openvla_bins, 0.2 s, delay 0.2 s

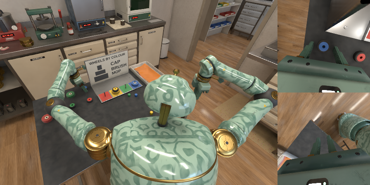R 333 19 810, -2 73 69, 2 69 -73, 22. L -398 -34 1013, 19 62 76, 55 58 -60, 66. Base. Camera 691, 2 -73 -68

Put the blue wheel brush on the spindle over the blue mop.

128 128 128 128 128 128 51 128 128 128 128 128 128 124 128 128 128
